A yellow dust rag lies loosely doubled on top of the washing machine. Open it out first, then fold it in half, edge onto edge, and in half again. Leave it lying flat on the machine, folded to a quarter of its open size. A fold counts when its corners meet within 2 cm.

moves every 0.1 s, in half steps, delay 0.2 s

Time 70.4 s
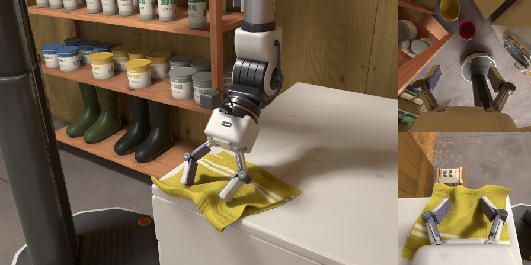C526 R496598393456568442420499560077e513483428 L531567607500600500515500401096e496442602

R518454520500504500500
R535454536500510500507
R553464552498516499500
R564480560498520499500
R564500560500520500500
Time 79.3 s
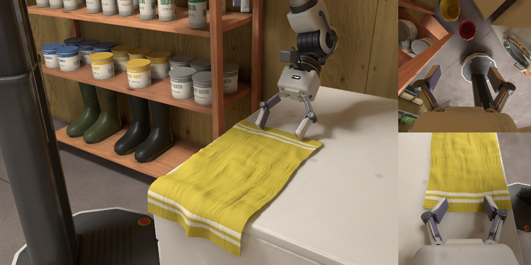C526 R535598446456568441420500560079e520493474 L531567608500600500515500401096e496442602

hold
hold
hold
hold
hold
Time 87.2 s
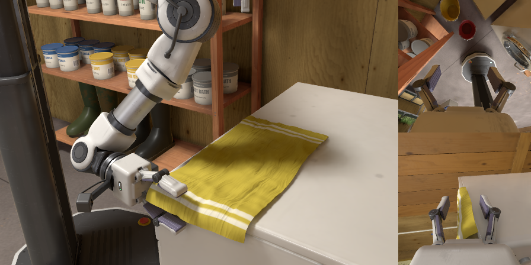C526 R484603389573510433492599506040e492536434 L531567607500600500515500401096e496442602

R496492500500502500472
R498492499
R498492499502500501500
R497494501
R497496501
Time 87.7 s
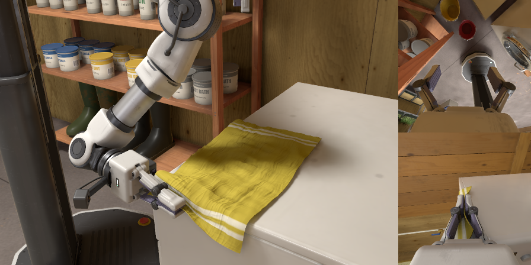C526 R484601389573511432492599507002e492535434 L531567607500600500515500401096e496442602

R497498501500502500500
hold
hold
hold
hold
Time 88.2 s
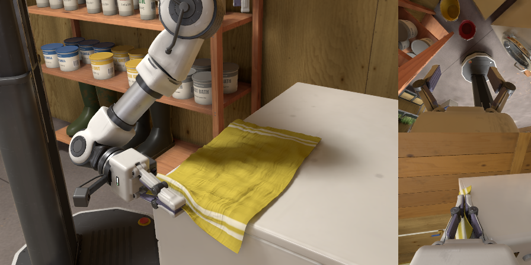C526 R484601389572512432491599508002e493534433 L531567607500600500515500401096e496442602

hold
R498496503
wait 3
R497496501495500504500
R497492501490500510500
R499486502484500516500
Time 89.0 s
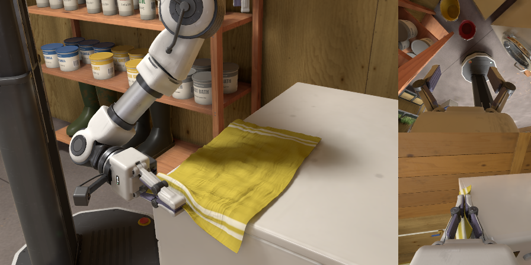C526 R484601389572512431490599507002e493534434 L531567607500600500515500401096e496442602

R500484504479502520500
R501482505474502524500
R503480506473500526500
R505480507473500526500
R506480510473500526500
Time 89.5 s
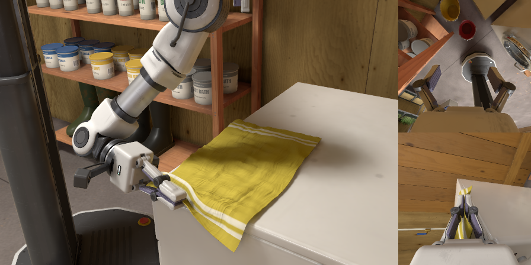C526 R484597390569513429469594488002e496531433 L531567607500600500515500401096e496442602

R506482510473500526500
R506480510474500529500
R506480510474500529500
R509480512474498529500
R511482513472498528500
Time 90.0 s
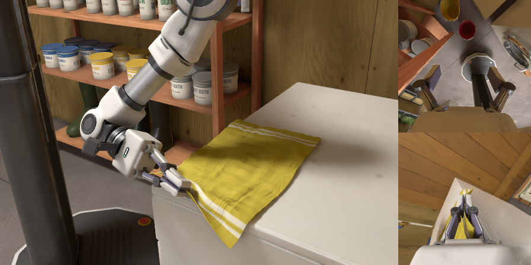C526 R486593392566514426450581470002e500526434 L531567607500600500515500401096e496442602

R514482515473498526500
R515482518475496527500
R518482520474496529500
R519482523471496530500
R521482524472496528500
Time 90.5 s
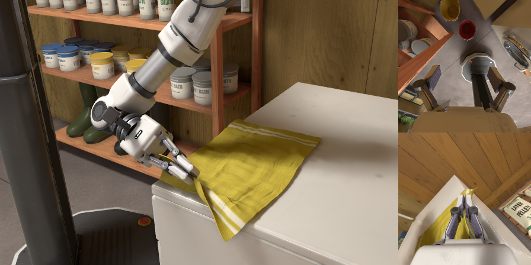C526 R490589395564514424433558454002e504521436 L531567607500600500515500401096e496442602

R523484527472494528500
R526486531472492528500
R529488538472490528500
R536488546471490527500
R547490559471488522500
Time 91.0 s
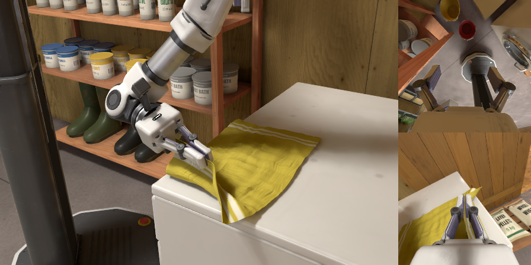C526 R497586402565512425425526440002e509517443 L531567607500600500515500401096e496442602

R558492575471484518500
R564494588475480515500
R564496593478478515500
R561498591481476512500
R555498585484474512500
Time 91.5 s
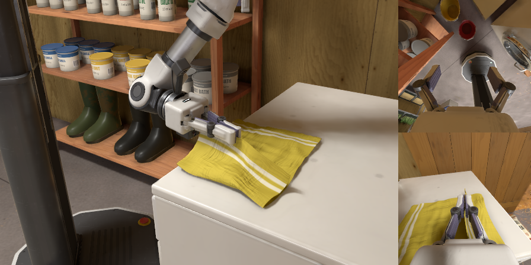C526 R513584423574507433433496426002e513514461 L531567608500600500515500401096e496442602

R550498577488474509500
R546498568492476507500
R536500553494482503500
R525500540495488504500
R513500521
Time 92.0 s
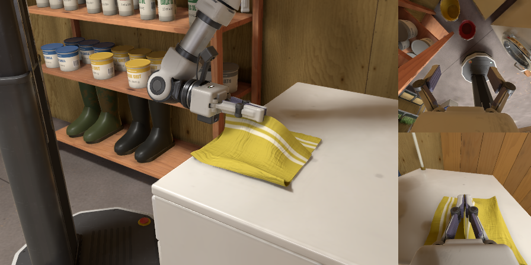C526 R525584439584507446447486416002e514511472 L531567608500600500515500401096e496442602

R504498509500496500500
R497498501
hold
hold
hold
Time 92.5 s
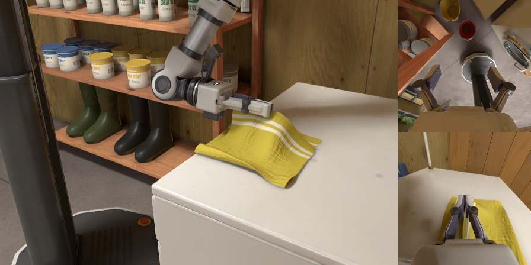C526 R527584441586507449450485415002e514511474 L531567608500600500515500401096e496442602

hold
R501498505499496502500
R504496509498492503500
R506496513496490502500
R506496513496490502500
R506496513496490502500
R506494513498490503500
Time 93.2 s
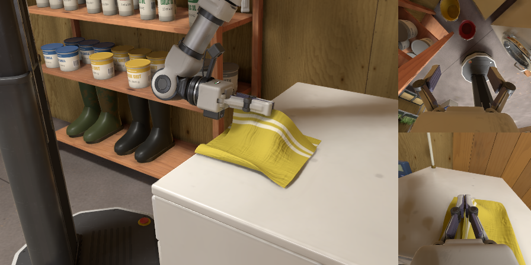C526 R528584443588508453454483413002e515510473 L531567608500600500515500401096e496442602

R506494513498490503500
R506496510499490502500
R503498506
hold
hold
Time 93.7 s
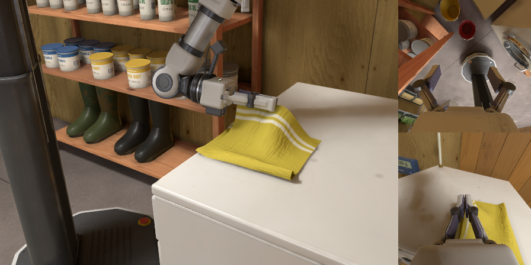C526 R530583446591509460462480410002e515509472 L531567608500600500515500401096e496442602

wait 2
R501500505495498504500
R505504512491498508500
R507508516486498513500
R504510516483498513500
R504512514482498515500
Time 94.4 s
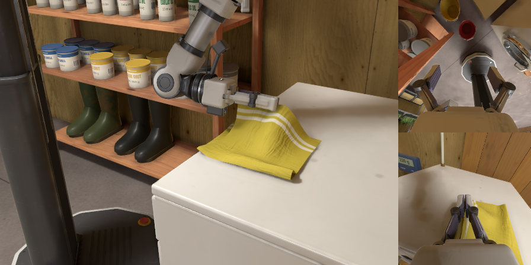C526 R531584448591511460464475410002e515508474 L531567608500600500515500401096e496442602

R503514511482498515500
R502518508480498514500
R499518509480496514500
R499518509480496514500
R499516509481498512500
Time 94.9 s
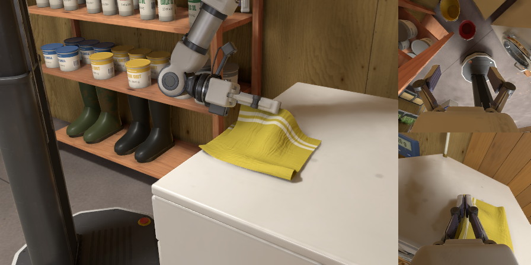C526 R532588451590516459469457415002e515509477 L531567608500600500515500401096e496442602

R499516509481498512500
R498516508482498511500
R498514508482498511500
R498514508483498509500
R499510506486498508500
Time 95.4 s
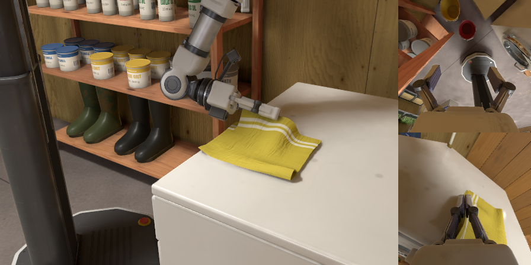C526 R533593453589519459477441423002e514510480 L531567608500600500515500401096e496442602

R497510505489498507500
hold
R499500502497500501500
hold
hold
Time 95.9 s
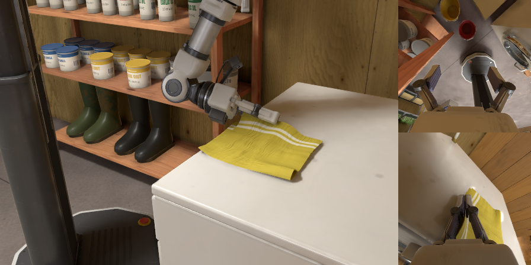C526 R533595454588520458481433428002e513512482 L531567608500600500515500401096e496442602

hold
hold
hold
R497500498
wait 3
R495498501500498500500
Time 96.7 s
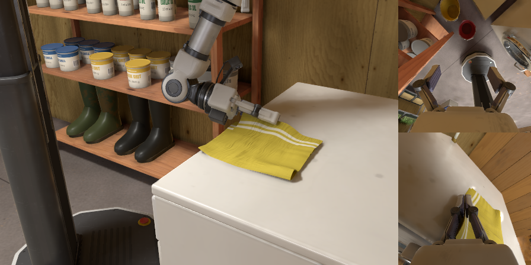C526 R533595454588520458481433428002e513512481 L531567608500600500515500401096e496442602

R490498501500496500500
R487498502500496500500
R487498502500496500500
hold
R495498501
hold
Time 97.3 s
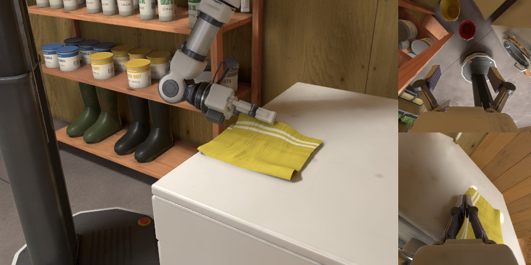C526 R531595455590520460483433428002e513513481 L531567608500600500515500401096e496442602

hold
hold
R501494510500500500516
R504490521500500500519
R510484531
R511480532504502500509
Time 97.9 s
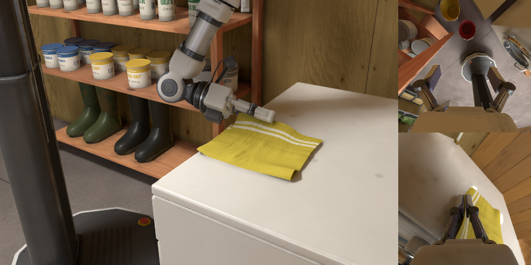C526 R531594456590520460483433427019e513512483 L531567608500600500515500401096e496442602

R509474524509508501500
R505470515513512501503
R501472505518514501500
R500476500521516500504
R499480497521518500500
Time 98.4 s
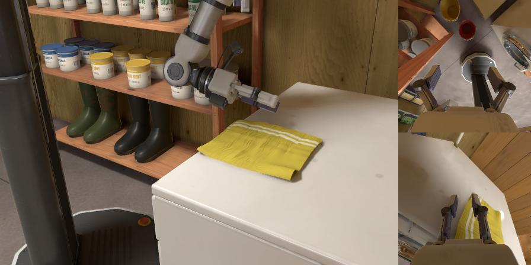C526 R533589462587524457479439423031e514503491 L531567608500600500515500401096e496442602

R498484496522520499503
R499484495522522499500
R499486495522522499504
R499486495523522497500
R499490495523524497504
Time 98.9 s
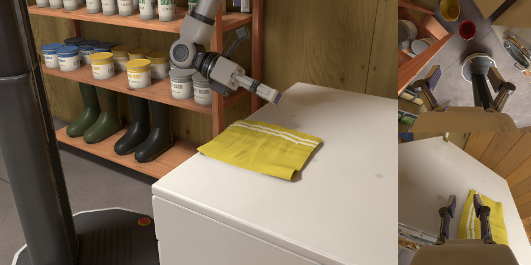C526 R533585461579532448465455418042e515493496 L531567608500600500515500401096e496442602

R499492495523526497500
R497494494523528497503
R496494491521530496500
R496496486521530496504
R496496484519530495500
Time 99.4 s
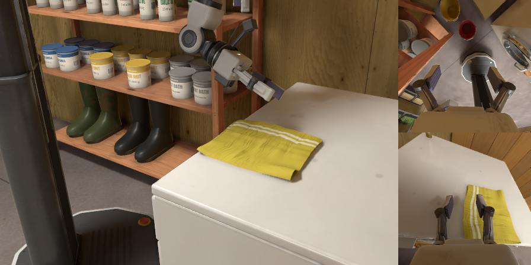C526 R533583459566541437443474422052e515485500 L531567608500600500515500401096e496442602

R495496481519530495503
R493498480517532494500
R491498479517532494503
R492498477516532493500
R492498474516532493503
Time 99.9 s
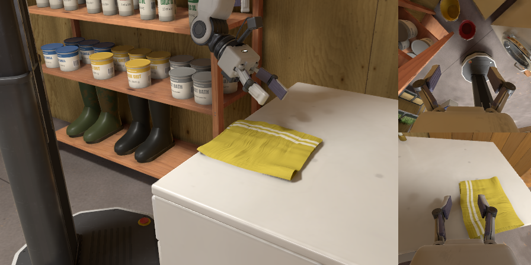C526 R532583455552548430425488435060e516479499 L531567608500600500515500401096e496442602

R492498474513532494500
R492498477510528494500
R494498483507522495500
R494498487506516497500
hold
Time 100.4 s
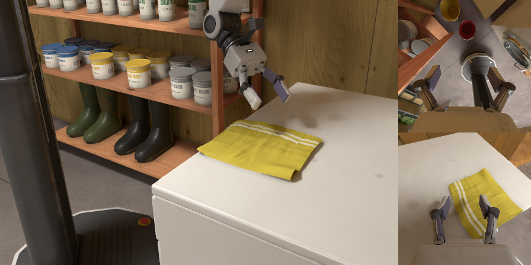C526 R531583450537553424411498455063e517476494 L531567608500600500515500401096e496442602

hold
hold
R498498496501506498500
R496500491503514499503
R495502485504524500500
R494504483506530501503
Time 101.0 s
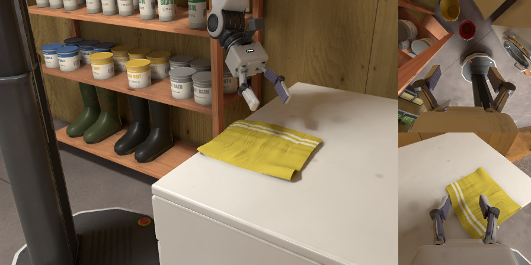C526 R530583449533554423408500460063e518475493 L531567608500600500515500401096e496442602

R493504480506534501500
R491506479506538501500
R490508478506540501500
R489510480508540502503
R490512478508538502500
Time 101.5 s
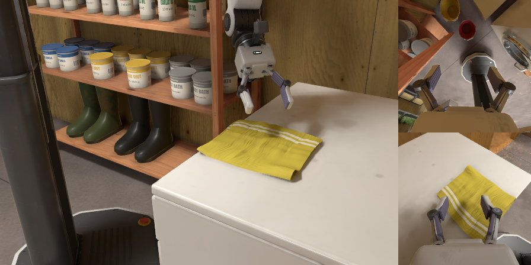C526 R529584444510559420401500487069e519474487 L531567608500600500515500401096e496442602

R490512478507538500500
R489510480507538500500
R489510480507538500503
R489510480508536498500
R488512481506536497500
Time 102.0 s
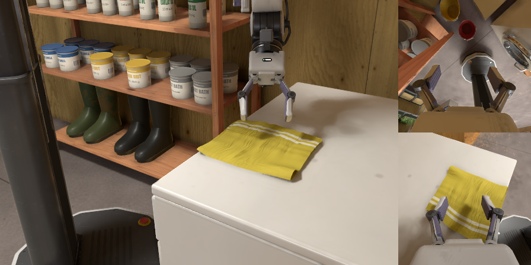C526 R526587439481564426403499524075e521475477 L531567608500600500515500401096e496442602

R489514482506534497500
R489518482506532497503
R490524485504530498500
R490532485503528499500
R493534489501520498500
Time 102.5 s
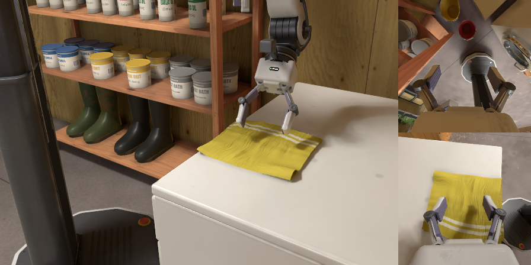C526 R524591434464568436413500549078e522479468 L531567608500600500515500401096e496442602

R493532492501512498500
R497520498
R496506500500502500500
R496506500
hold
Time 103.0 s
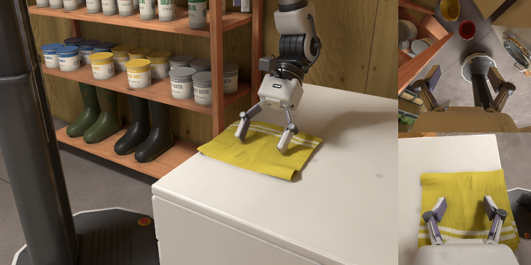C526 R523598433457569442420500560078e521486465 L531567608500600500515500401096e496442602

hold
R499506497503506499500
R502506497503514499500
R503506495500524500500
R505506491500532500500
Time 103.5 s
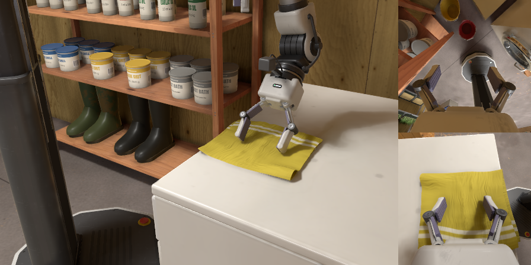C526 R524598433454569444422500563079e521486464 L531567608500600500515500401096e496442602

R506506490500538500500
R506506490501540498500
R503506490499540497500
R503506490499542497500
R502506489498542499500
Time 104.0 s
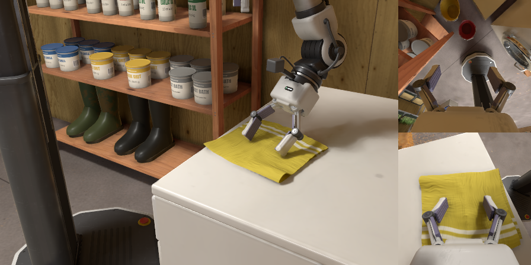C526 R526598431439569460445499583078e520492458 L531567608500600500515500401096e496442602

R502506489498542499500
R499506490498542499500
R496506491499542497500
R493506492498542496500
R493506492497542498500
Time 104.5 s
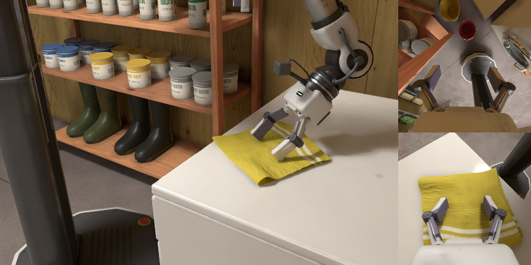C526 R527598429429569484477498597078e517499450 L531567608500600500515500401096e496442602

R493506492498542499500
R493506492498542499500
R491506492498542499500
R489506491496542500500
R489506491497544501500
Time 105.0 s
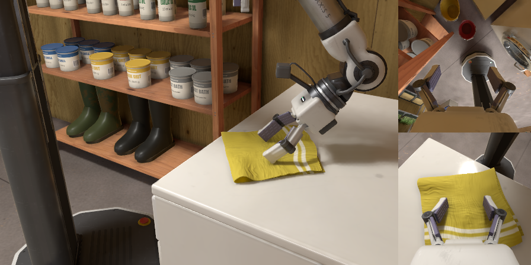C526 R526598428428569510512498599078e514503441 L531567608500600500515500401096e496442602

R489506491497544501500
R489506491498542499500
R486506492496542500500
R487506490496544500500
R487506490497542501500
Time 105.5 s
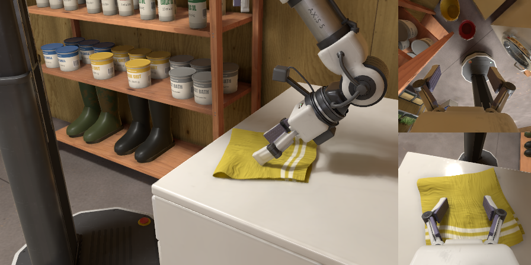C526 R524598426436569534545498589078e510504432 L531567608500600500515500401096e496442602

R485506489497542501500
R485506489497542501500
R484506488497544501500
R482506487496542502500
R478506487496542502500
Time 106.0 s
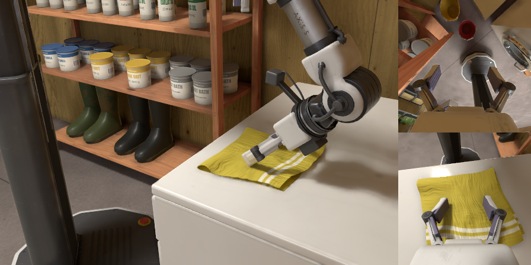C526 R523598424452569554573498568078e507500423 L531567608500600500515500401096e496442602

R478506487496542502500
R476506486496542502500
R476506486496542502500
R476506486498542503500
R478506487498542503500
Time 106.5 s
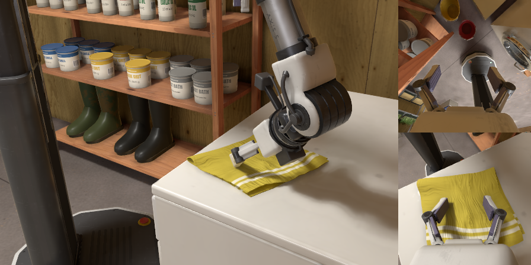C526 R518598420474569568592498538078e502494413 L531567608500600500515500401096e496442602

R477506489498542503500
R475506490498542503500
R477506491498540503500
R478506490498540503500
R477506491498540503500
